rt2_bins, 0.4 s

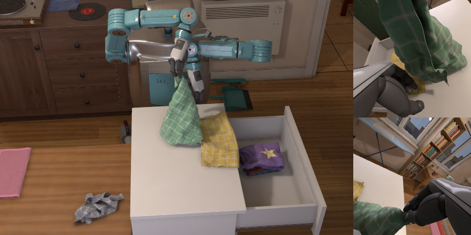R 418 31 494, 7 -5 -100, 86 -50 9, 0, tips 14 38 125, 22 51 126, 5 50 126. L 357 81 324, -18 -25 -95, -81 -51 29, 26, tips 15 -26 124, 21 -67 125, 5 -67 125. Base. Camera 1986 -29 1600, -76 2 -65, 5 100 -2

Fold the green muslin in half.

0 128 131 129 128 128 121 255 128 128 128 128 128 128 128 128 128 126 110 123 120 103 171 185 128 128 128 128 128 128 128 128 128 128 128 128
